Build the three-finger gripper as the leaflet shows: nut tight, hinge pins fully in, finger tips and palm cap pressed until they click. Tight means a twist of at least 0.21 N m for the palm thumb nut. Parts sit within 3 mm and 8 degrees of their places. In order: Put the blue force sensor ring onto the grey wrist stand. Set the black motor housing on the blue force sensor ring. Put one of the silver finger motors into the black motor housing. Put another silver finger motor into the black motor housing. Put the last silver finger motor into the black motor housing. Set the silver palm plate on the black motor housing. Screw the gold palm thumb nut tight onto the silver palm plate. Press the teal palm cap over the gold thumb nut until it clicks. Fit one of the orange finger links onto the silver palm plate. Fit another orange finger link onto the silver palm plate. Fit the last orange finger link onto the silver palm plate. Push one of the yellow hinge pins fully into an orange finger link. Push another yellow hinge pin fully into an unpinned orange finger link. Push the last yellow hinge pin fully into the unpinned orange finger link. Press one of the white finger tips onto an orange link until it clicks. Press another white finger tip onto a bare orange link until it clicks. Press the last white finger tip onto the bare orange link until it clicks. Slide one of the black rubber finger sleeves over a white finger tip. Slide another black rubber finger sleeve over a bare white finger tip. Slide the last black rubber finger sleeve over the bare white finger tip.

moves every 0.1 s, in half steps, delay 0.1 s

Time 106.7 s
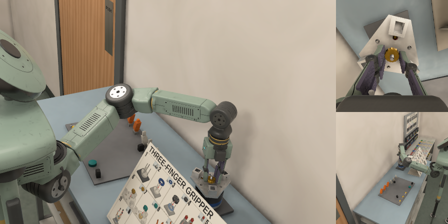C531 R556718512500600500400500504028e475674549

R500500500500614500500
R500500500500610500500e509528507
R499500502500610500500
R499500502500612500500
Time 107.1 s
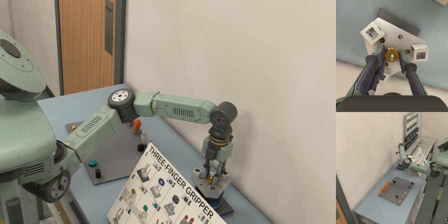C531 R556719512500600500434500575028e477679550

R499500502500614500500e498500501
R499500502500612500500
R499500502500614500500
R499500502500614500500e500500500
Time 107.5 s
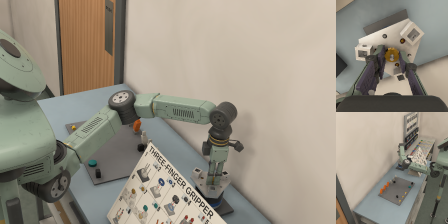C531 R556719512500600500511500599028e477681550

R499500502500610500500e494486498
R499500502500608500500
R499500504500610500500
R499500504500612500500e500496500
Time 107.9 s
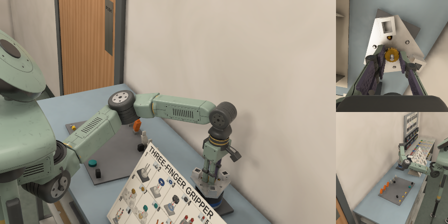C531 R556719512501600500579500561028e477681550

R499500504500612500500
R501500504502610501500
R501500504502610501500e502502499
R501500504500612500500e497486497
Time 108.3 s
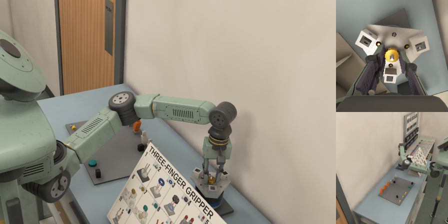C531 R556719512500600500599500485029e477681550

R501500502500606500500
R499500502500570500500
R499500502502528501500
hold
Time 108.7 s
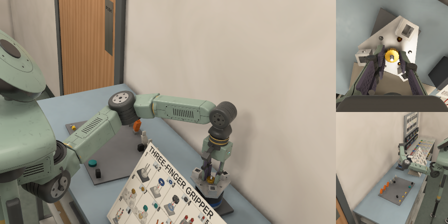C531 R556719512500600500580500439029e477681550

hold
R499500502500532500500
R499500502500566500500e499504502
R501500502500580500500e494484498
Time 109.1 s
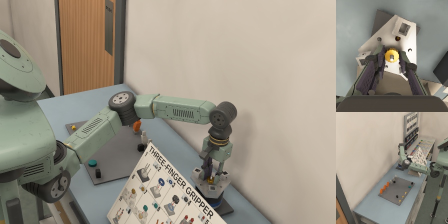C531 R556719512500600499564500423029e477681550

R501500502500576500500
R499500502502550501500
hold
R501500502500504500500
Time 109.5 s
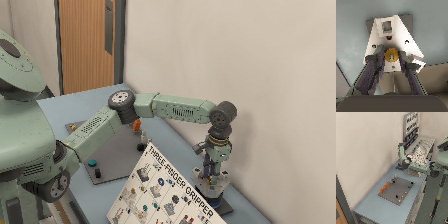C531 R556719512500600500532500405028e477680550

hold
hold
R501500502501532498500
R501500502501564498500
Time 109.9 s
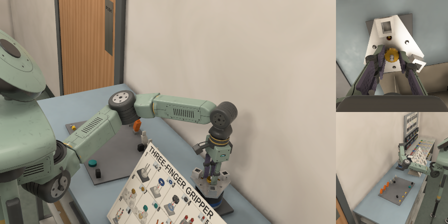C531 R556719512500600500525500403029e477680550

R501500502501582498500
R499500502500576500500
R499500502502548501500
R501500502
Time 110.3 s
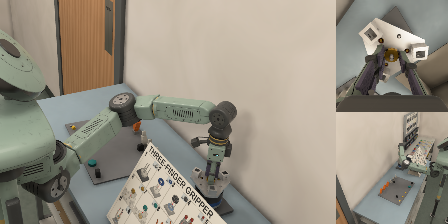C531 R556719512500600500476500403029e478683550

R501500502500504500500
hold
hold
R501500502501500498510
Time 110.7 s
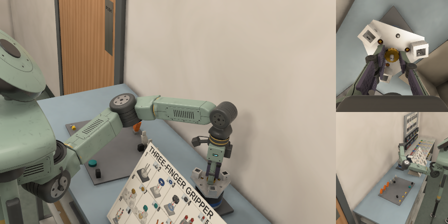C531 R556719512500600500474500403028e478683550

R501500502501500498508
R499500502500500500500
hold
R501498498
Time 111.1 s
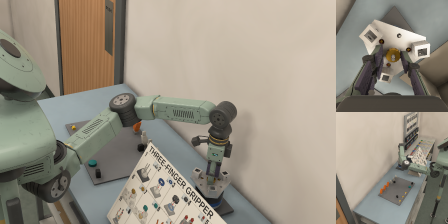C531 R556719513500600500474500403036e478683551

R501488498
R496474501
R480458511500496500500
R460454524500492500506
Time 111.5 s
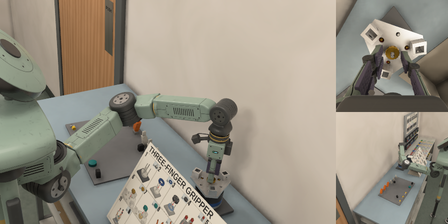C531 R554714513500600500475500403036e477680551

R430468541500486500500
R404492552500480500500
R388512558500474500500e383496557
R381524560499470502500e364482547
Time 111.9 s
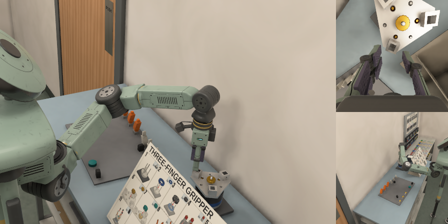C531 R536711523501600500488500401042e458679560

R380528558499468502500e363490539
R376528557499466502500e362508532
R377528553498466501500e365520523
R378528551498466501500
